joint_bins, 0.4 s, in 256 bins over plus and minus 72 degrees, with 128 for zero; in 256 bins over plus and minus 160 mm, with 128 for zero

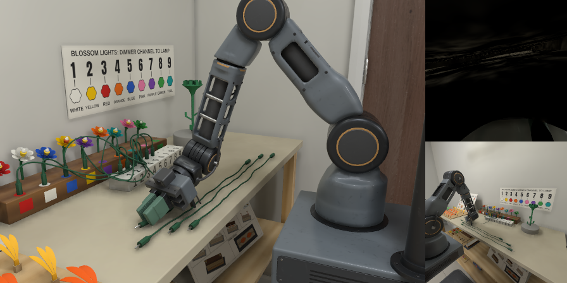R joints -5 32 130 103 57 19, 444 187 22, 27 84 -46, -95 30 0, 11. Torso joints 391. Base. Camera 51 790 366, 37 -89 -25, -92 -38 0

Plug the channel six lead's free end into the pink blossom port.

129 123 128 121 127 135 0 128 128 128 128
